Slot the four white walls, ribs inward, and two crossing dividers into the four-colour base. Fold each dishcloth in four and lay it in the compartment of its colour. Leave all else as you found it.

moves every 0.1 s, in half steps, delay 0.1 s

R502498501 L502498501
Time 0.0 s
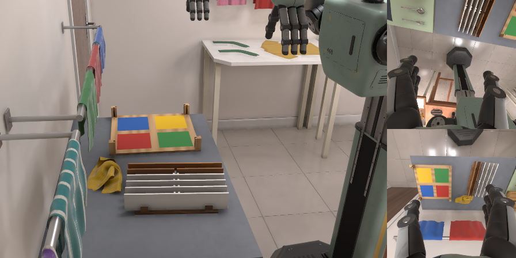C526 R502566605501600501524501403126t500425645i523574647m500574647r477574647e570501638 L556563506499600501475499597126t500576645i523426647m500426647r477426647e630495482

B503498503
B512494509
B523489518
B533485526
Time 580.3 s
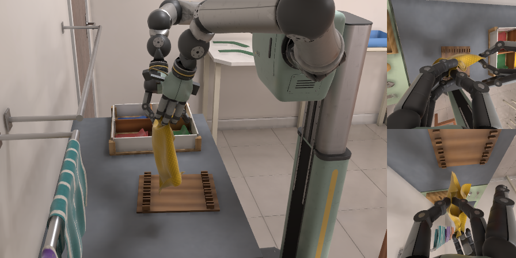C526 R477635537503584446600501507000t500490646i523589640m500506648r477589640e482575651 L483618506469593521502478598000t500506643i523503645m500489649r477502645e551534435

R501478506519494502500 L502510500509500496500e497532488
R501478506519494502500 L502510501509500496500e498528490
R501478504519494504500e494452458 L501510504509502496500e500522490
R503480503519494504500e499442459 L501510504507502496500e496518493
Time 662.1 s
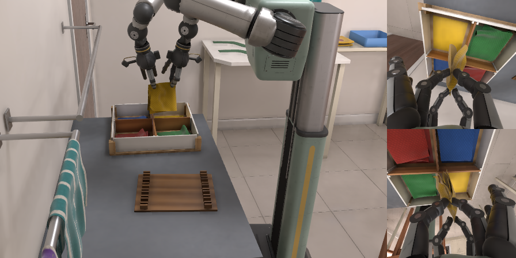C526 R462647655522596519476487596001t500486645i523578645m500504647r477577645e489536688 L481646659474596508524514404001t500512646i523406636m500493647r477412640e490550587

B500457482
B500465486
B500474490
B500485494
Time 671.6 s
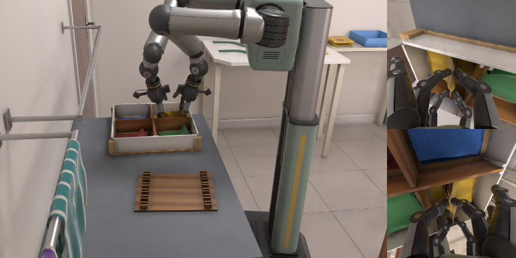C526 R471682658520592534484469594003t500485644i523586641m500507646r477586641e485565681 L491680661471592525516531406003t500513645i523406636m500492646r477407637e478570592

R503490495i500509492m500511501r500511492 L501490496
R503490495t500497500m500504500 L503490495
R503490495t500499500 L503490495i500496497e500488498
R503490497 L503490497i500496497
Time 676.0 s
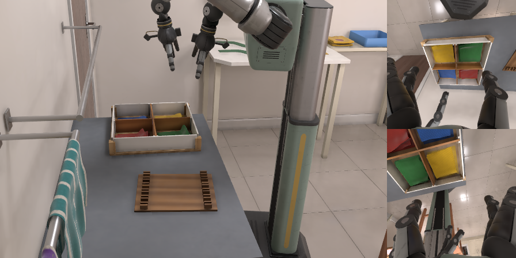C526 R482628670520598508498492600126t500427646i523603629m500575647r477602629e501528724 L508627649479597508499508400126t500574645i523398629m500426646r477397629e491526586

hold
L502498500
hold
hold
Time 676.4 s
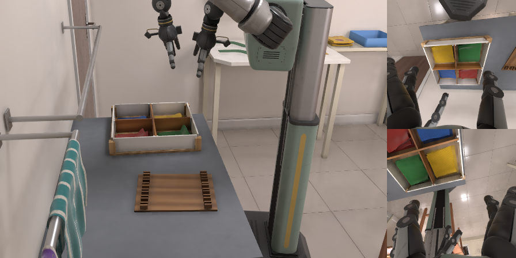C526 R482627671520598507498493600126t500424645i523603629m500574647r477602629e502526726 L509626648479598508498507400126t500576645i523398629m500426647r477397629e492525585

hold
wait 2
R503498497 L503498497
hold
hold
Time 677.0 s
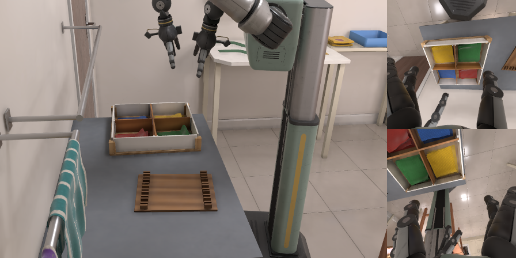C526 R482627671520598507498493600126t500424645i523603629m500574646r477602629e502526726 L509626648479598508498507400126t500576645i523398629m500426647r477397629e492525585

hold
hold
hold
hold
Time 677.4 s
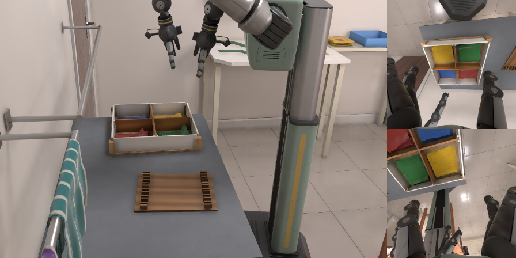C526 R482627671520598507498493600126t500424645i523603629m500574646r477602629e502526726 L509626648479598508498507400126t500576645i523398629m500426647r477397629e492525585

hold
hold
hold
hold
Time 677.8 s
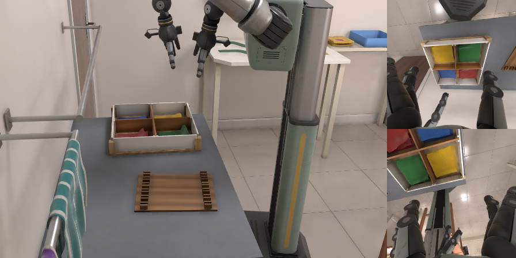C526 R482627671520598507498493600126t500424645i523603629m500574646r477602629e502526726 L509626648479598508499507400126t500576645i523398629m500426647r477397629e492525585

done
